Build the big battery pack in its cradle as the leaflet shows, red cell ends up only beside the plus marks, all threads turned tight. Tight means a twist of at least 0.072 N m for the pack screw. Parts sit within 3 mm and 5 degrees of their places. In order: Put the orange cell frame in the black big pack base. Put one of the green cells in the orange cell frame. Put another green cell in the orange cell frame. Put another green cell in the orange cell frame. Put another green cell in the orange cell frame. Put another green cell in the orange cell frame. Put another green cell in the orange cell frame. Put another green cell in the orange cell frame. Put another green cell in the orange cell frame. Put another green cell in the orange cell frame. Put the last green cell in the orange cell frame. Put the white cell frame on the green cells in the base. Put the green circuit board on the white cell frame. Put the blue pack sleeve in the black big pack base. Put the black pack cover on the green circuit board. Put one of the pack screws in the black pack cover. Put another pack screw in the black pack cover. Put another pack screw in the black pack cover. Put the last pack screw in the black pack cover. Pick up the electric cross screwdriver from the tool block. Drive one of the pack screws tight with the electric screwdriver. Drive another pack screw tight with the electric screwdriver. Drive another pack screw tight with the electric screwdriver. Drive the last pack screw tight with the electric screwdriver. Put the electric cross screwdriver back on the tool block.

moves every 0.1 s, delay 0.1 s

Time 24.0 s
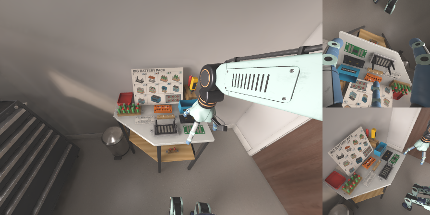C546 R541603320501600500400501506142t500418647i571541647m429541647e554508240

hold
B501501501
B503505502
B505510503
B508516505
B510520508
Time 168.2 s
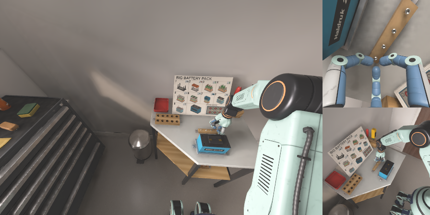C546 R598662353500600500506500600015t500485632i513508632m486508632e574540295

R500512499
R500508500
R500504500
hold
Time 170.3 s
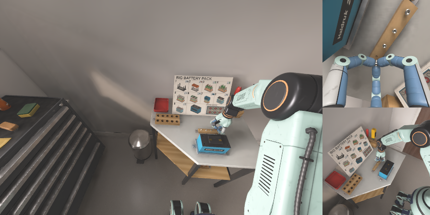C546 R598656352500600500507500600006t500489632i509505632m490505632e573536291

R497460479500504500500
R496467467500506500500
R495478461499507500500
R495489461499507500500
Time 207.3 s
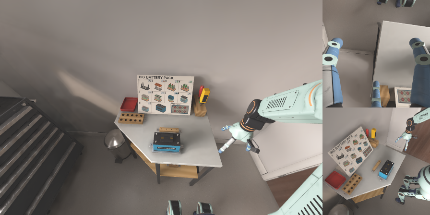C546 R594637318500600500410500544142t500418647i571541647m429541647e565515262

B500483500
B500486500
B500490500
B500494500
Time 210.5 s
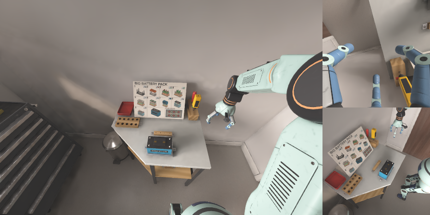C546 R584629354500600500441500581090t500442647i543525647m456526647e564523283

R487491546500518500500t500508500i496498500m504497500
R487491546501518500500t500508500i497499500m503498500
R486492545501518500500t500499500i499500500
R487492545501518501500t500504500i493496499m508496499
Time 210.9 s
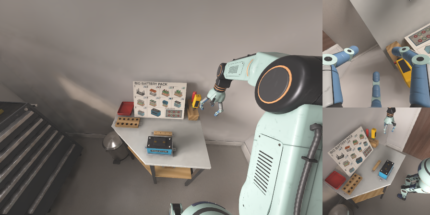C546 R579625374501600499466501594075t500452647i538522647m462522647e563533296

R486493546501518501500i499499500m501500500
R487494546501517500500t500505500
R487494544500516500500t500504500
R489495539501515500500
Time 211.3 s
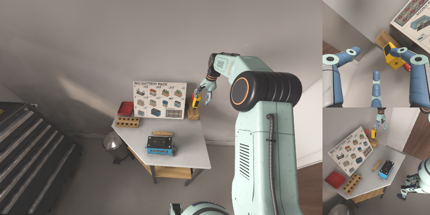C546 R573622394500600499492501600070t500455647i536521647m464521647e562551311

R492500529501512500500
R495504517501507500500
R498504508
hold
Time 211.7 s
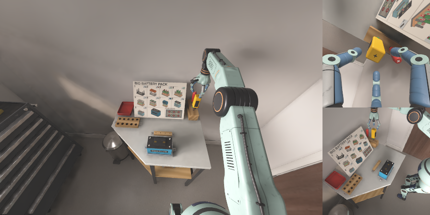C546 R570622405500600500508500600069t500457647i537521647m463522647e561566319

R500500501500500500500
hold
hold
R502508498
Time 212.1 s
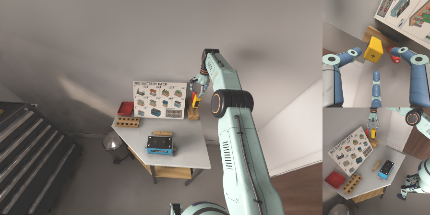C546 R570622405500600500508500600069t500457647i537521647m463522647e561567319

R503518496500499500500
R502529497
R501537499
R501539500
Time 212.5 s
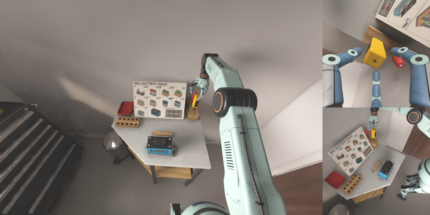C546 R570632404500600499507501600069t500457647i537521647m463522647e561565318

R501537500
R500529500
R500521500
R500515500
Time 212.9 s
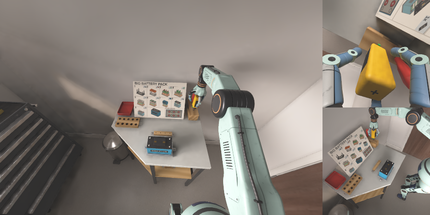C546 R571647404500600499507501600069t500457647i537521647m463522647e561568320

R500511500
R500505500
hold
R500500500
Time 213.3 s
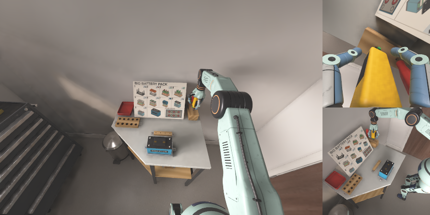C546 R571651404500600499507501600069t500457647i537521647m463522647e561569320

Rt500505500i496498500m504497500
hold
Rt500505500i496498500m505497500
Rt500505500i496497500m505497500
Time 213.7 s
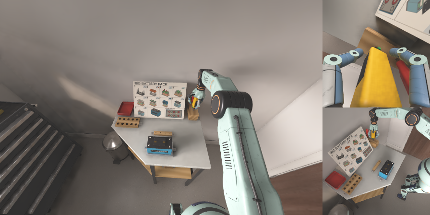C546 R571651404500600500507500600061t500462647i534519647m467519647e561569320

Rt500506500i496497500m505497500
Rt500506500i496497500m505497500
Rt500506500i495498500m505497500
Rt500506500i495498500m505497500
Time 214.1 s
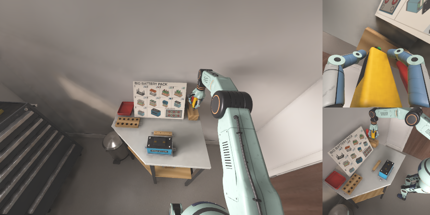C546 R571651404500600500507500600048t500469647i529516647m472516647e561569320

Rt500506500i499500500m502499500
Rt500508497i489494496m512493495
Rt500516493i478487490m523487489
Rt500523489i469482483m531482482
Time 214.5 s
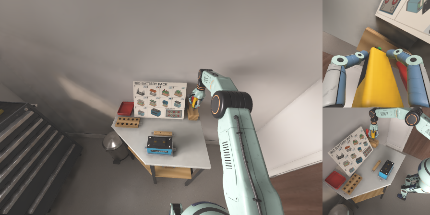C546 R571651404500600499507501600043t500472646i527516646m474514646e561569320

hold
hold
Rm529485484
hold
R500498500
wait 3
R500487500
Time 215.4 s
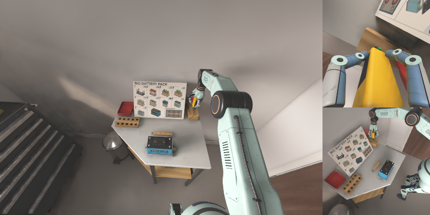C546 R571651404500600499507501600041t500473646i527515646m475514646e561569320

R500473500
R500459500
R499450500
R498449499
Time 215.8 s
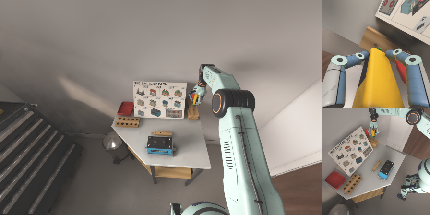C546 R571637404500600500507500600041t500473646i527515646m475514646e561564318

R495457495t500521490i470485484m530485483
R483471486
R470484476
R462493469
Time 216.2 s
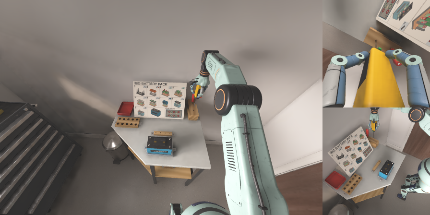C546 R565622400500600500507500600041t500474646i527515646m475514646e557552312

R459497466
R458500466
R458500466
R457500465
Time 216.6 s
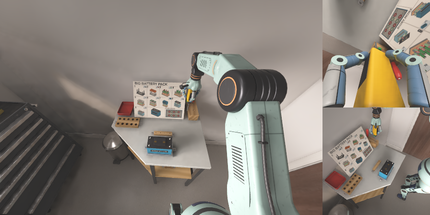C546 R547621386500600500507500600041t500474646i527515646m475514646e549536300

R458499466
R458500466
R458500467
R458500466
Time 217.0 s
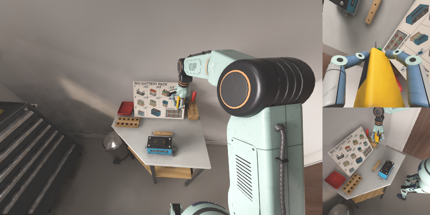C546 R528622371501600500507500600041t500474646i527515646m475514646e543528289

R458500466
R458499466t500520491i470485484m531486483
R458499466
R459500467
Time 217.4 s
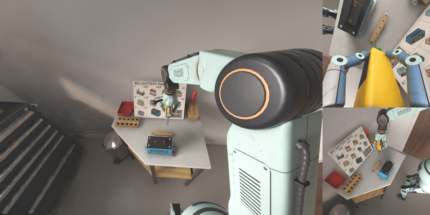C546 R509622356501600500507500600041t500474646i527515646m475515646e537523281

R460500468
R464500471
R469500475
R474500479
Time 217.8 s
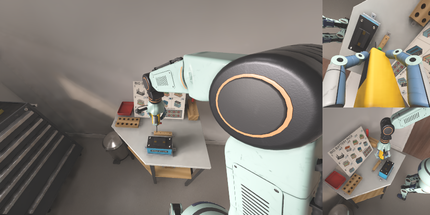C546 R492623343501600500507500600041t500474646i527515646m475515646e532521275

R480499484
R489499491
hold
R500499500
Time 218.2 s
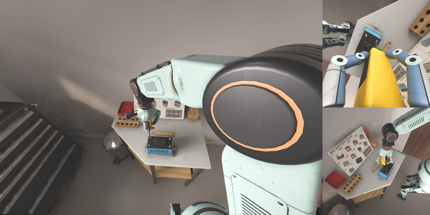C546 R485623337500600500507500600041t500474646i527515646m475515646e530521274

hold
R500500501
R501505503
R501509505i469486484m531486483
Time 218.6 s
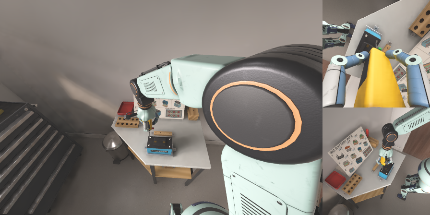C546 R485624338500600500506500600041t500474646i527515646m475515646e530521275

R501509504
R500506502
R500506500
R500506500
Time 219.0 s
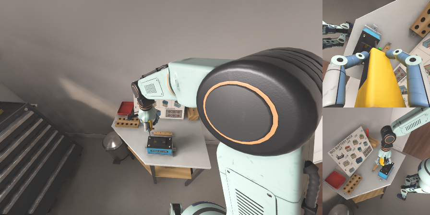C546 R485627339500600500507500600041t500474645i527516646m475515646e529522277

R501507500
R500508500
hold
Rt500520491i471483485m528483484
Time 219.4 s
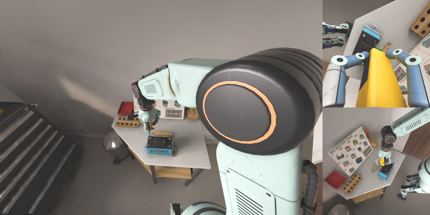C546 R485627339500600500507500600041t500475645i527516646m475515646e529522277

hold
R500508500
hold
R500508499
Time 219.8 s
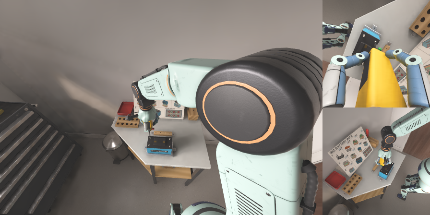C546 R485627339500600500506500600041t500474645i527515646m475515646e529522277

hold
R500508500
R500508500
hold
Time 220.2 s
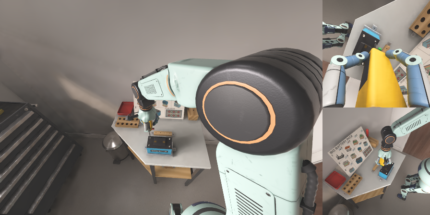C546 R485627339500600500506500600041t500474645i527515646m475515646e529522277

hold
R500509499
hold
R500508500
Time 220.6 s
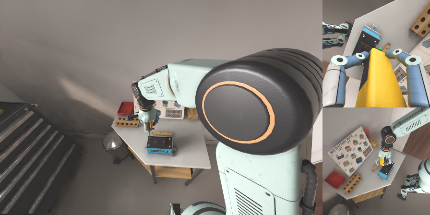C546 R485628339500600500506500600041t500474645i527515646m475515646e528522277

hold
hold
R500508499
hold
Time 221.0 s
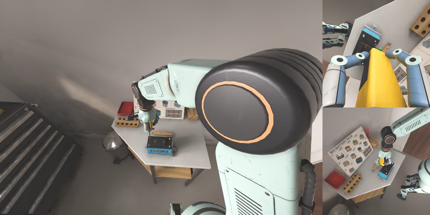C546 R485628339500600500506500600041t500474645i527515646m475515646e528523277

R500508500
hold
R500508499
R500509499
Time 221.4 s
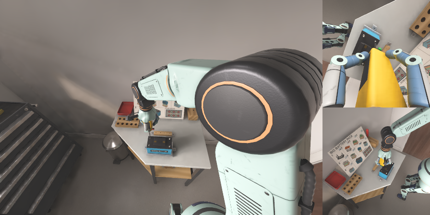C546 R485628339500600500506500600040t500474645i527515646m476515646e528523277

hold
R500508500
R499508501499501500500
hold
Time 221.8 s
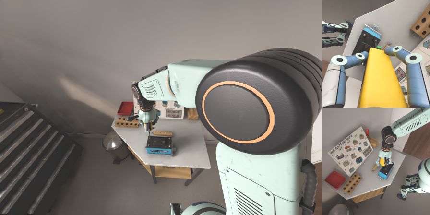C546 R485628339500600500504500600041t500474645i532510646m481518645e528523277

R498509501
R498509500500501500500
R498508500500497500500
R498508501499493500500
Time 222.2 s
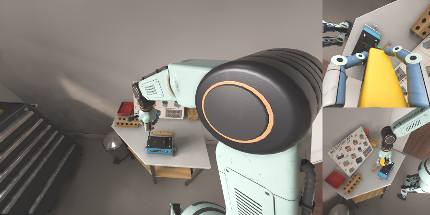C546 R485628339500600500501500600040t500474645i531510646m480517645e528523277

R498509501500491500500
R498509500500491500500
R499509500500494500500
hold
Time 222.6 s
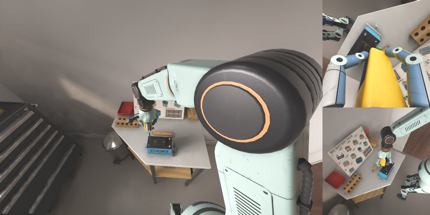C546 R484628339500600500489500599040t500474645i529512646m477515645e528523278

hold
R500505500500499500500
R500501500500498500500
R500497500500497500500
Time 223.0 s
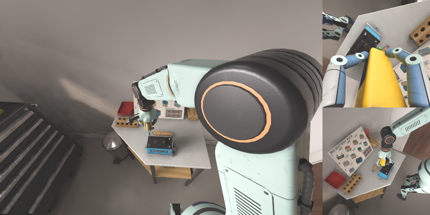C546 R485628339500600499488501599040t500474645i529513646m477514645e529523277

R500494500
R500494500
hold
hold
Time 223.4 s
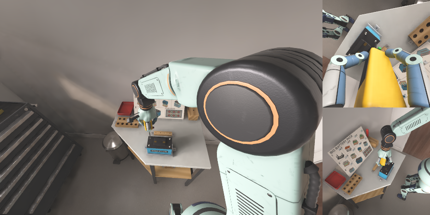C546 R485626339500600500486500599040t500474645i529513646m477514646e529522276

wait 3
R500500499
hold
R500500500
hold
hold
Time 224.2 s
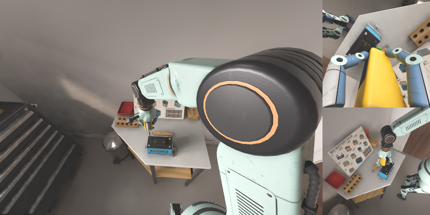C546 R485627339500600500486500599040t500474645i529513646m477514646e529522276

R500490499i470485485m527485484
R500481497
R500482491501503500500
R500489483501507499500
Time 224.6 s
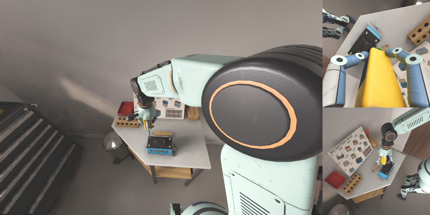C546 R485621337500600500488500599040t500474645i529513646m477515645e531520273

R500499477500511499500
R500507474500512500500
R500507479501509500500
R500504486501506500500
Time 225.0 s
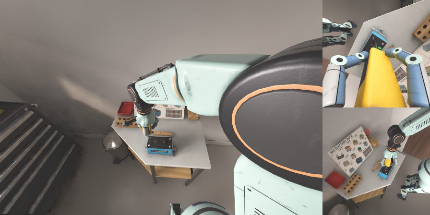C546 R485623327501600502503498600040t500474645i529513646m477515645e532517268

R500502493500503500500
hold
hold
hold
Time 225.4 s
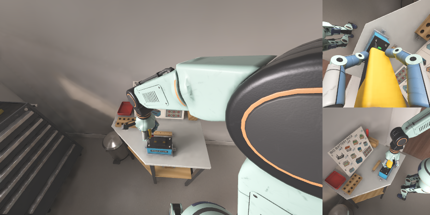C546 R485623325501600502506498600040t500474645i529513646m477515645e533517267

R500502500
R498507500
R497509500
R499507500
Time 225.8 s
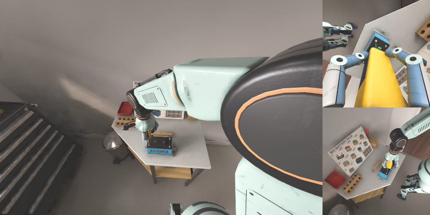C546 R484626325501600502506498600040t500474645i529513646m477515645e531517268

R500506500
R501507500
R500507500
R500507500
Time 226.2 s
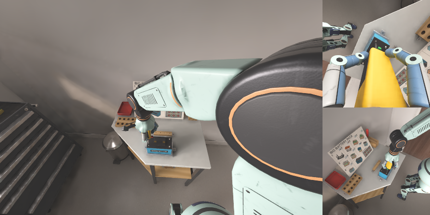C546 R484627326500600502506498600040t500474645i529512646m477515645e531518269

R500508500
hold
Ri469486485m526483485
R500508500
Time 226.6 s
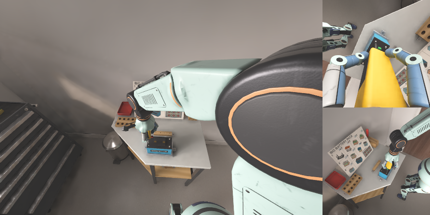C546 R484627326500600502506498600040t500474645i529512646m477514645e531518269

hold
hold
hold
R500508500
